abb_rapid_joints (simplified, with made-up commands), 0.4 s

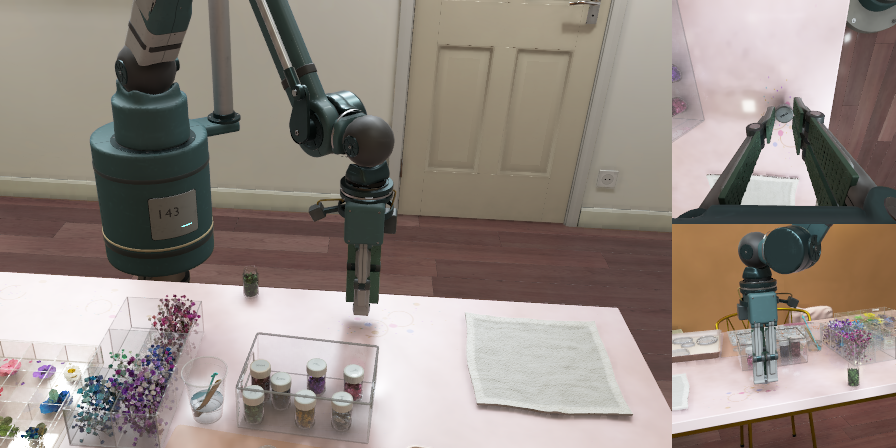R joints -9 34 143 0 88 -43, 791 118 803, 3 0 -100, -79 61 -2, 30. Torso joints 103. Camera 1634 -505 1524, -73 49 -48, 54 84 3
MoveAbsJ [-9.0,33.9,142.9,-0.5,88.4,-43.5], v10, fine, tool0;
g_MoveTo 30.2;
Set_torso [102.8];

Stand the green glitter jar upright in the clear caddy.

MoveAbsJ [-7.9,22.0,145.5,-2.5,75.5,-70.8], v300, fine, tool0;
g_MoveTo 0.0;
